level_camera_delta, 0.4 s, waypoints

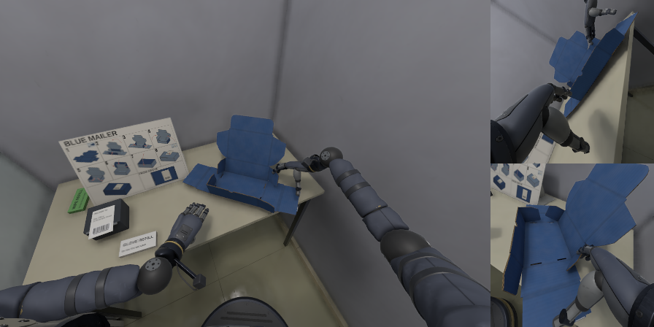R 169 608 456, -30 91 -29, -54 9 84, 96, tips 15 -26 115, 19 120 115, 7 117 118, -13 120 113, -28 116 93. L -170 599 268, -12 86 50, -44 41 -80, 96, tips 15 12 123, 21 -106 124, 4 -106 125, -12 -107 122, -28 -104 102. Base. Camera 703, 0 73 69, 100 0 0

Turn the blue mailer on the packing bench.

R501509501506501492500t500500500i496496502m503508497r500500500l500501499 L500500500t500500500i500501500m500500500r500500500l500500501
